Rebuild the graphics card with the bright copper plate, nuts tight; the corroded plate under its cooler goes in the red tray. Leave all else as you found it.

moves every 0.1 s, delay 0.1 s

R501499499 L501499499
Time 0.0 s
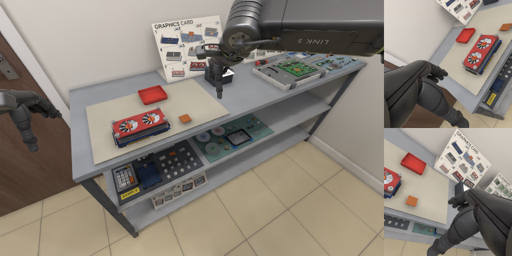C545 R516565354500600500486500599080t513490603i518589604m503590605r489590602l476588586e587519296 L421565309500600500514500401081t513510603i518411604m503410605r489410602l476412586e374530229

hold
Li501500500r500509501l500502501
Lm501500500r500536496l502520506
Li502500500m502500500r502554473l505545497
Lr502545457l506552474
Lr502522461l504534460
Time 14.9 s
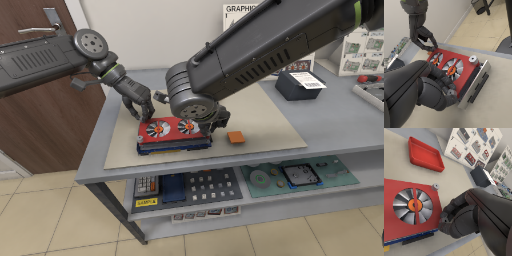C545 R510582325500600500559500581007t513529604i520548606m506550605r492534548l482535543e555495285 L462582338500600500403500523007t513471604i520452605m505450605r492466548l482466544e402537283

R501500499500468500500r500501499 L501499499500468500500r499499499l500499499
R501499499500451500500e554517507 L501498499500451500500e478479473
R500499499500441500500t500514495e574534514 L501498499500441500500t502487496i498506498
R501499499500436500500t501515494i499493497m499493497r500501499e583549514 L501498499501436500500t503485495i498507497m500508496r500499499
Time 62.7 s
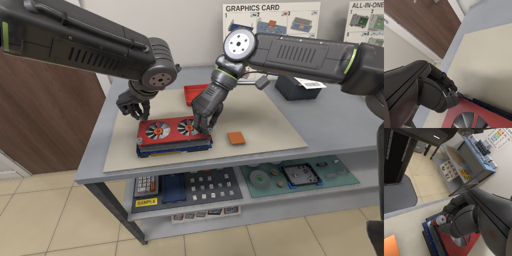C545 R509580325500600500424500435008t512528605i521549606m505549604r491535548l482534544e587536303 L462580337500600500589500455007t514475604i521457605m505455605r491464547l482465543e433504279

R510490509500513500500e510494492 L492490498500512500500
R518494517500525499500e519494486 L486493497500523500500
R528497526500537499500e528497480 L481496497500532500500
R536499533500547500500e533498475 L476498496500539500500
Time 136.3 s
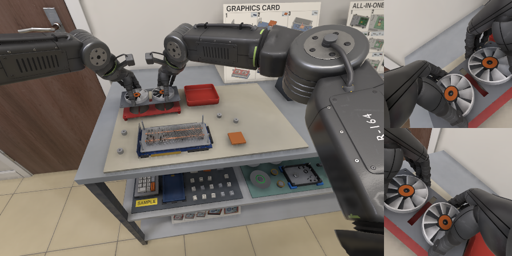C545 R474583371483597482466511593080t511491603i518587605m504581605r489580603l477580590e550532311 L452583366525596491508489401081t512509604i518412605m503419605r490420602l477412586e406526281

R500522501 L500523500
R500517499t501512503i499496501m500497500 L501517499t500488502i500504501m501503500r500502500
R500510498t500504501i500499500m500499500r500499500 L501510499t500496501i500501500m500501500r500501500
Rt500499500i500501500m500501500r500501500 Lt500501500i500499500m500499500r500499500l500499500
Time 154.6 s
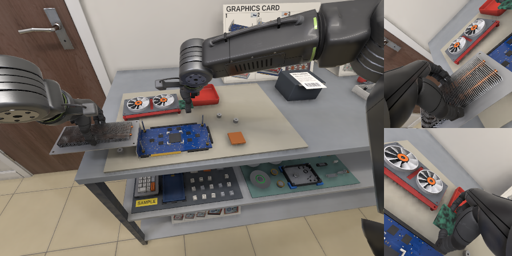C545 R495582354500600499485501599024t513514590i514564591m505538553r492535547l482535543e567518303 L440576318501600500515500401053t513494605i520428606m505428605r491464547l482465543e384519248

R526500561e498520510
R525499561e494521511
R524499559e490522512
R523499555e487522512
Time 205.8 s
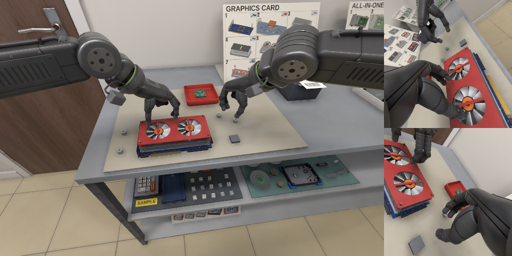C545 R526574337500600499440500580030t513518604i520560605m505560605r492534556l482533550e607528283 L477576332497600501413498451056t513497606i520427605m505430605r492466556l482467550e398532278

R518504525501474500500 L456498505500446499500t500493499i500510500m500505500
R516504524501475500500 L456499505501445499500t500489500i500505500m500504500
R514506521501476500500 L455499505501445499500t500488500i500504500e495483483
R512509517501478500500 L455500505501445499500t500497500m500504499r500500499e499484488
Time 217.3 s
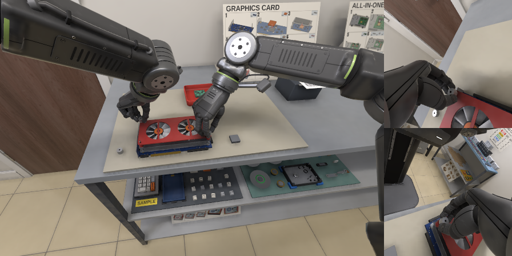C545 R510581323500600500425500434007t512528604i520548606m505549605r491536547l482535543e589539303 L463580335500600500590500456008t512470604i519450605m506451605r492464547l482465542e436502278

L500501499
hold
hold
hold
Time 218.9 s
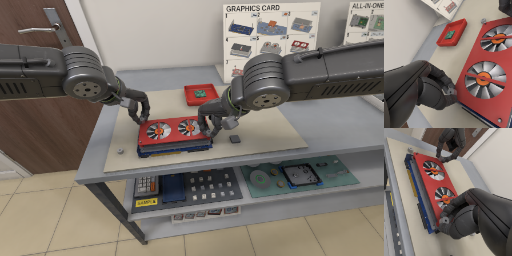C545 R510582323501600498437502577007t512529604i520548605m505550605r491536547l482535543e597520288 L463581336499600498453497412008t512471604i519450605m506450605r492464547l482465542e396520269

R500499499502569500500t504511497m500493497e430454506 L500499501501569498500
R500499499502569499500e418447496 L500499500500569497500
R500499499502565499500e415449487 L501499500500565497500e523528532
R500499498502558498500t503509497i498493497m500495497e420458482 L501499499500558497500t500490497i499507497m499503499
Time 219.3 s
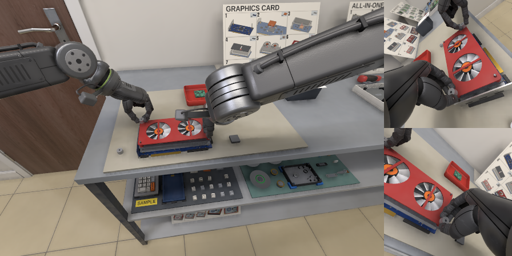C545 R510581323499600498508502600007t513529604i520548606m506549605r491536547l482535543e578506291 L462581336497600499405497469008t514471605i519450605m506451604r492464547l482465542e393535275

R500498498502541499500t501503499i499498499m500498499e443473485 L501498499500540498500t500497499i500503499m500501500
Rt499500500i500501500m500501500 Lt500501500i499500500m500499500
Rt499499500i500501500m500501500 Lt500502500i500499500
R501499499500499499500t500498500i500501500m500502500 L501499498500499500500t500502500i500499500m500498500
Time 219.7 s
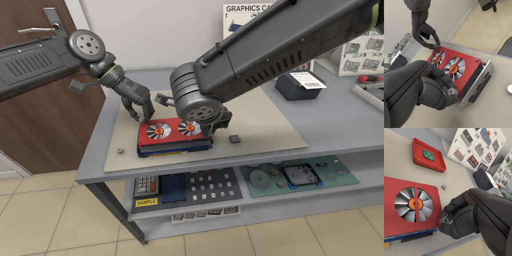C545 R510581323499600500556501583009t513528604i520550606m506551605r491536547l482535543e558495286 L463581336500600500402500519009t514472605i520448606m506451605r492464547l482465542e400540282

R501499499500478499500t500497500i500502500m500502500 L501499498500478500500t500503500i500498500m500497500
R501500499500455500500t500494500i500506500m500506500r500499501l500500501e546511502 L501499499500456500500t499505500i500495500m500494500r500501501l500500501e478485477
R501500498500438500500i500507500m500505500r500498503l500500502e574531510 L501499498500438500500i500496500r500501503l500501503
R501500498500430501500t501497500i500505500m499503500r500499505l500499503e585545510 L502499498500430500500r500501506l501503504
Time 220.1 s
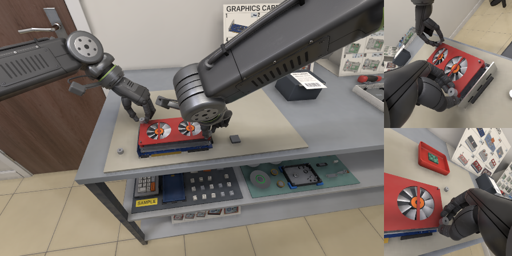C545 R510581323500600500540500592015t512525604i520552606m506554606r491536547l482535543e563496285 L463581336499600500400499501016t514475605i519446606m506447605r492464547l482465542e397538279

R502499499501428501500i500501500l501498505e586556507 L502499498501428499500r500501505l500501504
R502499500501428501500r500500502l500499503 L502498497501429498500
R502499500501429501500r500500502 L501498497502430498500r500500502l500500501e520451487
R501498501502429502500l500500501e547555501 L501498497502430498500r500500503l501501503e523468500
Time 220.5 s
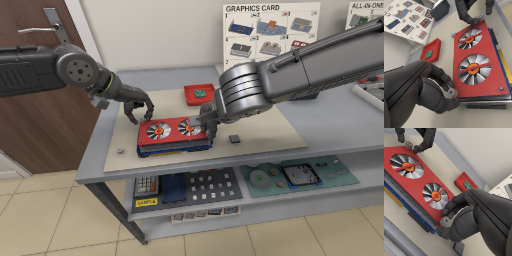C545 R510581323501600498473502596022t513522604i520557606m505557606r491534552l482533547e588510288 L463582336497600499422497437022t513478605i519443606m506444605r492466552l482467547e394523270

R500498502501428503500r500500502e535561509 L500498499502428499500
R501499502501427503500l501500501 L500497501503426500500l500500501
R502499502500426503500r500500502l501500501 L500498502503425501500l500500501e557473522
R501498500500425503500t500501500i500497499m500498499l501499502 L500498501502425502500t500498500i500503500m500501501e568473522
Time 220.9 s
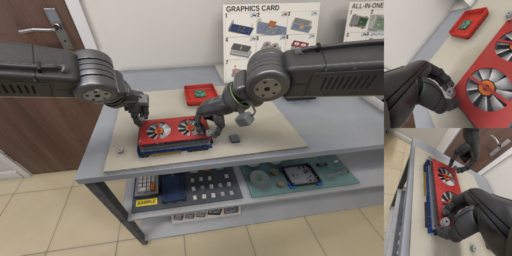C545 R510581323503600499408503539022t513522604i520556606m505557606r491534554l482533549e600527290 L463582336501600497500497400022t513478605i519443606m506444605r492466555l482467549e403513271

R499498499499425503500t500504500i500493499m500494499 L500498500502425502500t500494500i500506500m500504501e579472518
R498498498498426503500m500495500l500500501 L500498499501426502500i500506500e579479516
R497498498498443503500t500504500m500496500 L500497498501444502500t499495500i500507500m500506500e564486510
Rt500504500i499501500m500501500 L500497498501467502500i500507500m500506500
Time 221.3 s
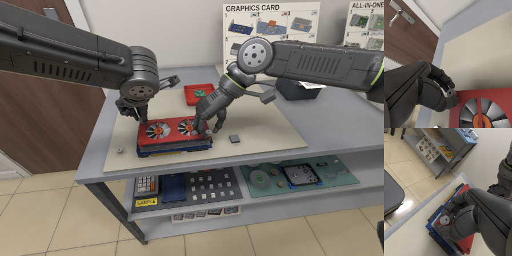C545 R511581324502600501409502459015t513525604i521552605m505553605r491534555l482532550e594537299 L463581336502600499574498432014t513474605i520448606m506447606r492466555l482467550e425505277

Rt500504500 L500498498t500500499i500507499m500506499e522495501
R499499498t500504500 Lt501496499i500503499m500502499
Rt500501500i500499500m500499500 Lt502490497i499504498m499504498r500500499l500500499
R500500498500501500500t500506498i500496499m500496499r500500499l500500499 L500499499500501500500t502485496i498506497m499506497r500500497l501500498
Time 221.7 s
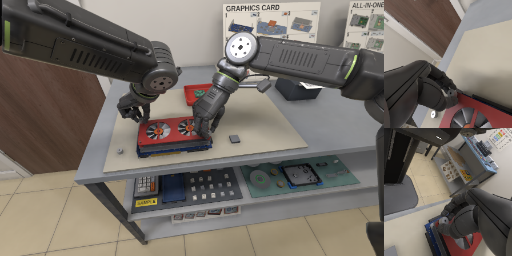C545 R510581323500600500425500434013t513527605i520553605m505554605r491534555l482533550e589539302 L463581336500600500590500456010t512474605i520452606m506450606r492466555l482467550e435502278

R500499498500513500500t501511496i499494498m500494498r500500497l501500498 L500499499500513500500t502487496
R499499499500529500500t501513495i499494498m500494498 L500499499500529500500t501491497m500505497l501500498e475501494
R499499499500545499500l501500498 L499499498500545500500i499505498r500500498l500500498
R499499499500557500500r500500498l501500498e529486474 L499499498500557500500t501490497i499507498r500500498l500500498e443511488
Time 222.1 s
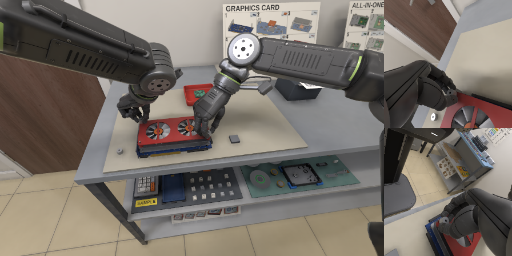C545 R510581323500600500417500444008t513529604i519550604m505551604r491534553l482533549e591539301 L463581336500600500584500445008t513471604i520451606m505450606r492466553l483467548e433502277

R499498499500564500500m500495498r500500498 L500498498500565499500t501488496i499507497m500505497r500500498l500500498e430522487
R499498499501567501500t501511497r500500498l500500498 L500498498501568499500t501487495i499508497m500506497r500500498l500500498
R499498498501568501500t501510497i499494498r500500498l500500498 L500498499501569499500t501487496i498508497r500500498
R499498498501568502500 L500498499501569499500r500500498l500499498
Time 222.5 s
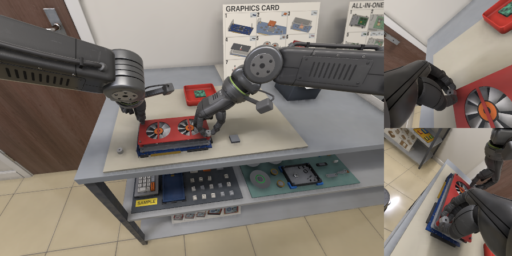C545 R511581324502600500400502508008t513530604i520550605m505550604r491534551l483533547e600532293 L463581336500600498532499405008t513471604i520451605m505450605r492466550l482467545e414507273

R499498498501568502500t501511496r500501498l500500498 L500498499501569499500t501488496
R499498499501569502500 L500498499501569499500
R499498499501570502500e460463508 L499498500502569498500r499499499l500499499
R499498500502570501500i499495499r500501498l500501499 L499498500502569498500
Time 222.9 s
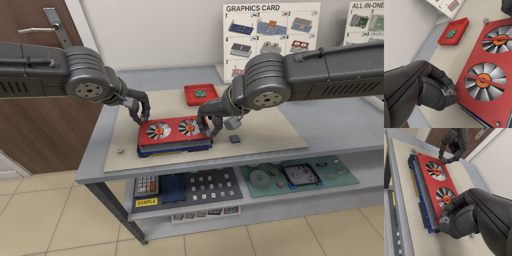C545 R511581323502600499433502574007t512530604i520550604m505551605r492535549l482533544e598521289 L463581336499600497456497410008t512471604i520452605m506450605r492466549l482466544e397518269

R500498500502570500500e434456509 L499498500502569498500
R500499500502569499500e419446498 L500499500501569498500
R500499500502566499500e414445488 L500499499501566498500r500499499l500499500
R501499500502561499500t502509497r500501500l500501500e417455482 L501499499500561498500t500489497i499506498m499505498
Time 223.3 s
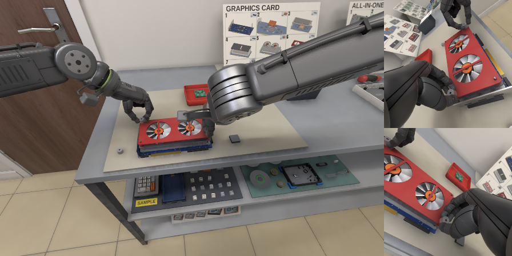C545 R510581323499600498504502600007t512530604i520550605m505551605r492535547l482534543e579507291 L463581336498600499406498465008t513471604i520452605m506450605r491465548l482466543e393534274

R501498499501545499500t501504499i500498499m500498499 L501498499500545498500t500495499i500503499m500502499
Rt500500499i500501500m500501500r500499500l500499500 Lt500501500i499500500m501500500r500501501l500501500
Rt500499500i500502500m500502500r500499500l500499500 Lt500502500i500499500m501499500
R501499499500501499500t500499500i500502500m500502500 L502499498500502501500t500502500i499498500m500498500
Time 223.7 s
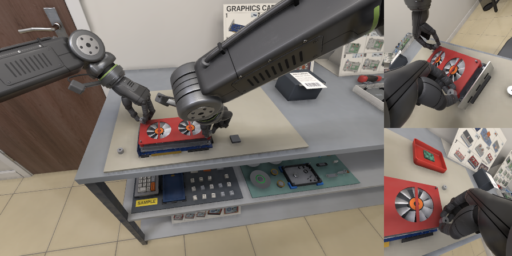C545 R510581323499600500555501583009t512529604i520550605m505551605r492536547l481535543e559496286 L463581336500600500402500519009t513472605i520451606m506449605r491465547l482465543e400540282

R501499499500482499500t500498500i500503500m500503500e512499498 L501499498500482501500t500502500i500498500m500497500
R501499499500460500500t500497500i500504500m500504500 L500499499500459501500t500504500i500495500m500495500
R500499498500441500500t500497500m500502500e566523505 L500498499500441500500t499505500i500494500m500496500r500500503l500500501e474476469
R501498498500431501500m500501500e583541509 L501498498501432500500t499503500l501501504
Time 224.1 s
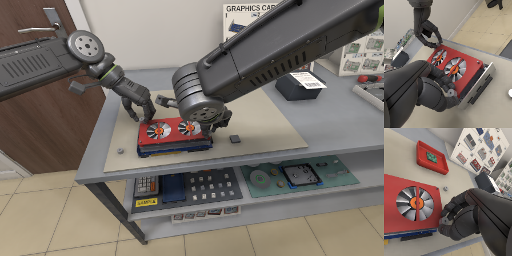C545 R510581323500600499543500590015t512526604i520553605m505554605r492535547l481534543e562496286 L463581336499600500400499504015t513475605i520448606m506446605r492466548l481466543e398539280

R501498499501428501500t500498500i500501500r500498502l500500502e585552507 L502497498501429499500m499499500
R502498500501428501500i500501500m500501500r500499505l501499503e578556502 L502497498501429498500r500499503
R502498500501429501500t501498500l501499505 L501497498501430498500r500500503e517450485
R502498500502429502500r500500503e550553499 L501498498502430498500r500500503l500500501e526459496
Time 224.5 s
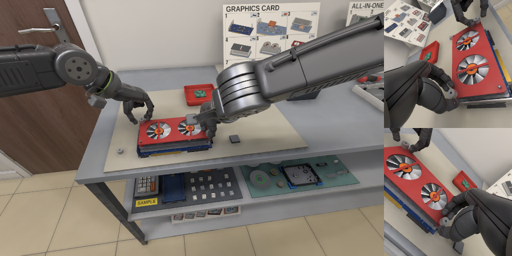C545 R510581323501600498467502594019t512524604i520556605m505555605r492534549l481533545e587509288 L463581336498600499426497433022t512478605i520443606m505444605r492466551l482467547e394525270

R501499501501430502500r500500502l500500503 L500498499502429499500l500500501
R501499502501430503500r500500502 L500499501503429500500l500500501
R501500502500429503500 L500499501503428501500r500500501l500500501e555472520
R500500501500427503500r500500502l500500501 L500499501502427502500l500500501e565473522
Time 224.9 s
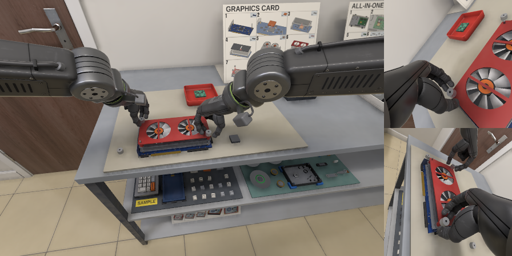C545 R510581323503600499410503544021t513522604i520556605m505556605r492534553l482533549e600525289 L463581336501600497494497400022t512478605i520443606m505444605r492466554l482467548e403513270

R500500499499426503500t500504501i500496501m500496501 L500499500502426502500t500494500i500507500m500505500r500501501l500500502e576472519
R499499498499425503500 L499499499501425502500e579480518
R498499498498437503500i499495500m500496500 L500499498501438502500t500494500i500507500m500505500e569486513
R498499498498459503500t500505500i499493500m500494500 L500499498501460502500t500494500i500507500m500505500
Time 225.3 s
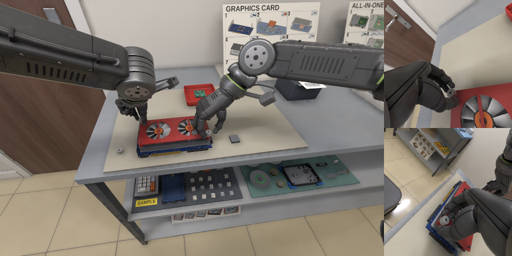C545 R511581324502600501406503465016t513525605i520554606m505554606r492534555l482533550e595535298 L463581336502600499569498428015t512475605i520448606m505447605r492466555l482467550e424504276

R498499498t500506500i500493500m500500499 L500498498t500499500i500503500m500505500e528495502
Rt500506500i500497500m500501500 Lt501497499i500503499m500501499
Rt500503499i500496499m500498499 L500499498t501492498i499505498m500503498r500500499l501500499
Rt501509497i499495498m500495499r500500499l501500499 Lt502487496i498508497m500505497r500500497l501500498
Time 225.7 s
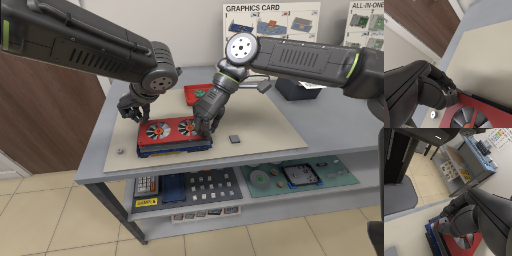C545 R510581323500600500424499435010t513528606i520549607m505552605r492534555l482533550e589538302 L463581336501600500589499455010t512473605i520451607m505450606r492467555l482467550e436502277

Rr500500497l501500498 Lt502486495i498509497m500507497
Rt501510497i499495498m500495499 Li498509496l501500498
Rt501511496m500495498l501500498 Lr500500498l500500498
Rr500500498l501500498 Lr500500498
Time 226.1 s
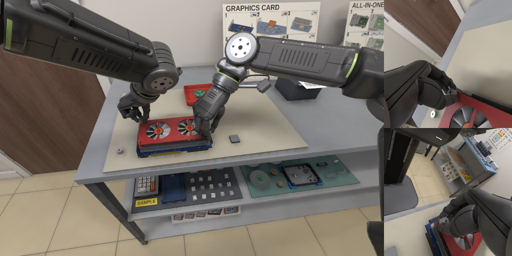C545 R510581323500600499424499434008t513528605i521548606m505550605r492534553l482533548e589538302 L463581336500600500590500456007t512471604i520451606m505450605r492467553l483467548e436502277

Rr500500498 Lr500500498l500500498
R498499498r500500498l500500498 L499498498
Lr500500498l500499498
Rr500500498l500500498
hold
Rt502513496i498495498r500501498l500501499 Lr500499498l500499498
Ri498494498m499495498l500501499
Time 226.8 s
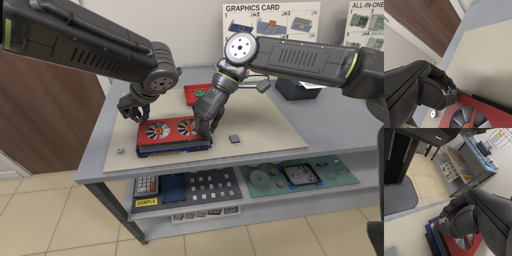C545 R510581323500600499424499435008t513528605i521548606m505550605r492533549l482533544e589538302 L463581336500600500590500455007t512471604i520451606m505450605r492467549l482466544e436502277

R499499499501503500500t502515495m499494498 L499498499500503500500
R499499499501515499500r499501499l500501499 L499498499500515500500
R499499499500531499500m500495498 L499498499500531500500r500499499
R499499499500548500500t501512496m500496498 L499498499500548500500t502491497i498507498m500504498e453505490
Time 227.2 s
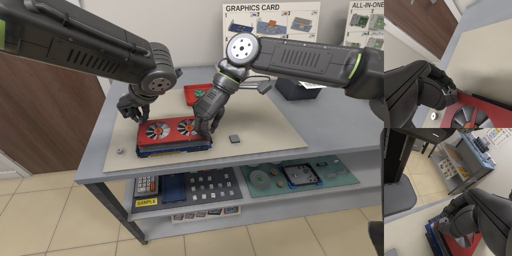C545 R510581323500600500419500441007t514529605i520548606m505549605r492535548l482534543e589538302 L463581336500600500585500448007t513471604i520451606m505450605r492466548l482465543e435501277

R500499499500559500500 L500498498500559499500t502490497e436516490
R499498499500565501500t501513495m500495497r500501499l500501500 L500498498500565499500t502489496m499505497r499499500
R499498499500567501500e517468472 L500498498501568499500t501487496i498509497m499506497e428532485
R499498498501568502500 L500498499501569499500e431541486
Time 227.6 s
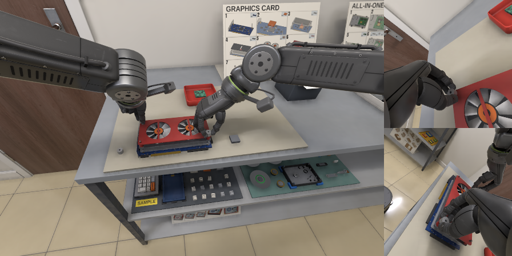C545 R510582324502600500400502502007t513529604i520548606m505550605r491535547l482535543e598534294 L463581336500600498537499407008t514471604i520451606m505450605r492465547l482465543e418504274

R499498498501568502500 L499498499501569499500r500499500
R499498498501568502500 L499499499501569499500
R500498499501569502500 L499498499502569499500
R500498499501570501500 L499498500502568499500
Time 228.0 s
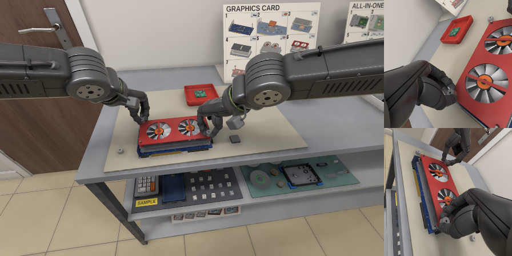C545 R510582323501600499429502570007t513529604i520548606m505551605r491536547l482535543e598521288 L463581336499600498461497408007t513471604i520451606m504450605r491464547l482465543e399517269

R500498500502570501500e445465512 L499498500502568498500
R500498499502570500500i498492497m500493498e432460509 L500498500501569498500
R500498499502569499500e420452498 L500498499501569498500
R500498499501565499500e416453489 L501498499500566498500e522527531
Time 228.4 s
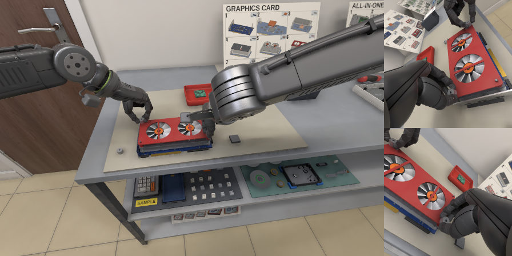C545 R510581323499600498498501600007t513530604i520548606m505551605r491536547l482535543e583509290 L463581336498600499409498460007t514471605i520451606m504451605r491464547l482465543e392532272

R501498499501558498500t501510497i499494498m500495498e422461484 L501498498500559498500t500490496i499508497m500504498
R501498499501540499500t500503499i500498499m500498499 L501498498500541498500t500497499i500503499m500501499
R501498499501522499500t499500500i500501500m500501500 Lt500501500i499500500m500499500
Rt500499500i500502500m500502500 Lt500502500i499499500m500499500
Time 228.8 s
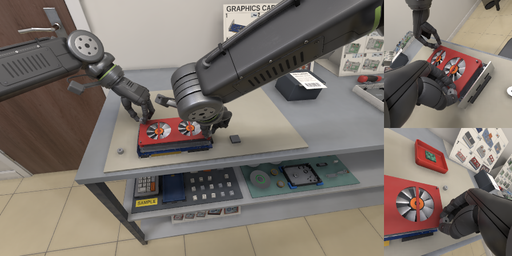C545 R510581323499600500554501584008t512528604i520548606m505551605r491536547l482535543e560496286 L463581336500600500402500518008t514471604i521450606m504450605r491464547l482465543e399539281

R501499498500499499500t500499500i500502500m500502500 L502498498500499501500t500502500i499498500m500498500
R501499498500478500500t500498500i500503500m500503500e517500497 L501499499500478501500t500502500i500498500m500498500e489492489
R501499499500455500500t500495500i500507500m500505500r500499501l500499501e545510500 L501499499500455501500t500505500i500493500m500494500r500501501l500500501
R501498498500438500500i499507500m500503500r500498503l500500502e572528507 L501498499500438500500i500494499m500495500r500500503l501502502
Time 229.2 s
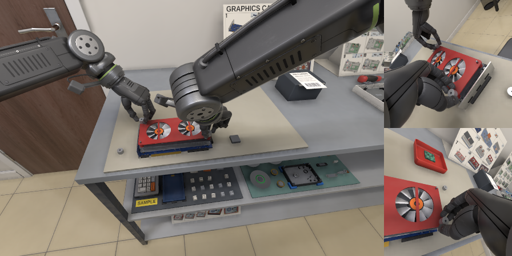C545 R510581323500600500547500588013t512526604i520552606m505554605r491536547l482535543e559495286 L463581336499600500400499509014t513474605i520448606m504448605r491464547l482465543e399539281

R501498498500430501500i499505500m500502500r500499505l500499503e584542508 L501497498500430499500t499504500i500496499m501497500r500502505l500502504
R501498499501428501500i500501499r500499504l501498505e586555507 L502497499501428498500r500501503l500501503
R502498500501428501500 L502497498501429498500t499500500r500502503l500500502
R502499500501428501500r500500502l500500502 L501498497501430498500r500501503l500499503e521449487
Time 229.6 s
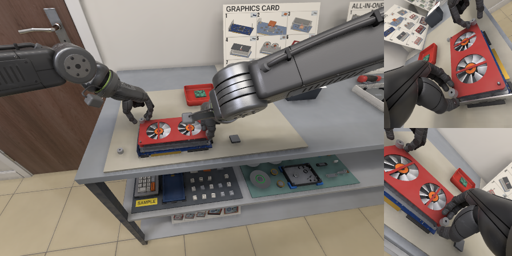C545 R510581323501600498473502596021t512522604i520557605m505556605r492534552l482534547e582505288 L462581336498600499422498437022t513478605i520443605m505444605r492466551l482467546e393528271

R501498500502429502500r500500502l500500501e547553501 L501498498501430499500e524466500
R501498501501428503500l500500501e535562510 L500498499502428500500i500501500
R501499502501427503500r500500502 L500499501503426500500r500500502
R502500502500426503500r500500502 L500499502503425501500e557473522
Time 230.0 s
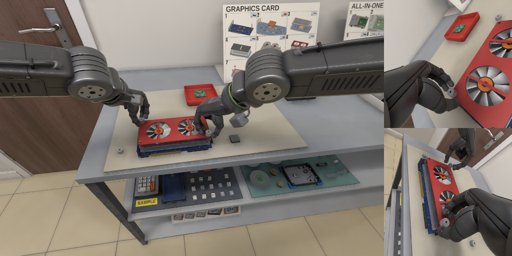C545 R510581323503600499412503548021t512522604i520557605m505556605r492534554l482533549e599522289 L463581335500600497489497401022t512478605i520443605m505444605r492467554l482466549e400515270

R501500501500425503500t501502500i500499500m500498500l500500501 L500499501503425502500t500498500i500502500m500501500l501501501e568473522
R499500499499425503500t501505500i500496500m500495500 L500499499502425502500t500494500i500505500m500505500e579472519
R498499498499426503500 L500499499501426502500e580479516
R498499498498443503500t500504500i500496500m500495500 L500499498501444502500t500494500i500505500m500505500e564486510
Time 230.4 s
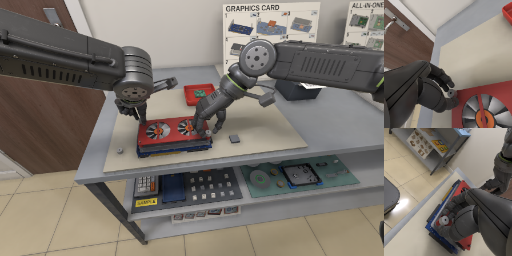C545 R510581324502600501405503468016t513525604i520555605m505554605r492534555l482533550e597536296 L463581336502600499566498425016t512475605i520446605m505446605r492467556l482467550e419506276

R498499498498466502500t500504500i500496500m500495500 L500498498501467502500i500505500m500505500
R498499498499485501500t500504500i500496500m500499500 Lt501500500i500505500m500505500e522496501
Rt500499500i500496500 Lt501497499i500501499m500501499
R499499498500499500500i500496500m500501499 Lt501491497i499503498m500502498r500500499
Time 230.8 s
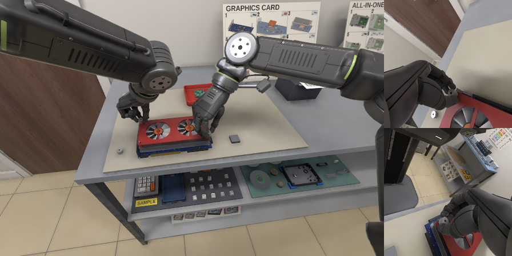C545 R510581323500600500425500434010t513527605i520550605m505550606r492534555l482533550e589539302 L463581336501600500590499456011t512473605i520450606m506450606r492467556l482467550e434502278

R500499498500502500500i500495500 L500499499500501500500t501486496i499505498m499504498r500500497l500500498
R500500499500514500500t500503500i499499500m500499500 L500499499500513500500t501485495i499507498m499506497
R500500499500529500500t500508498i499499499m500497499r500500499l501500499 L499499499500529500500
R499500499500545500500i499498499m500496499r500500497l501500498 L499499499500545500500m500506497r500500498l501500498
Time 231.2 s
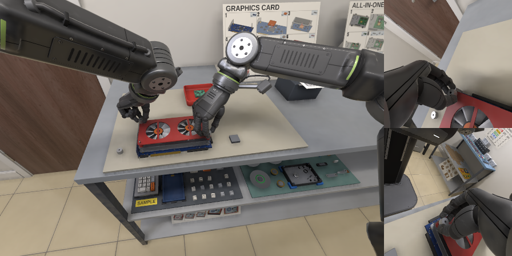C545 R510581323500600500420500440010t513526605i520548606m505551605r492534555l482533550e589539302 L463581336500600500586500450008t512471604i520450605m505450605r492467553l482467548e435502277

R499499499500557500500t501507498i499497499e530486474 L499499499500557500500r500500498e442511489
R499498499500564500500t501508498i499496498m500495498l500500498 L499499499500565500500r500500498l501500498e428524489
R499498499500567501500t502509498i499495498r500500498l500500498 L499499499501568499500
R499498499501568501500t502510497i499494498m500494498r500500498 L499499499501569499500r500500498l500500498
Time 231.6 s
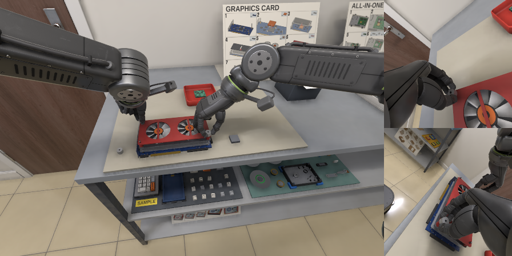C545 R510582324502600500400502499008t512528604i520548605m505550605r492534553l482533548e598535295 L463581336500600498540499409007t512470604i520451605m505450605r492467551l483467546e419504274

R499498498501568502500t501511497m500494498r500500498l501500498 L500498499501569499500
R499498498501568502500t501512495i498493497m500493497r500500498e486463492 L500499499501569499500
R499498499501569502500t501512496r500500498l500501498 L500498499501569499500i498507498r500499498l500499498
R500498499501569502500t502512496i498494498r500500498 L499498500502569498500
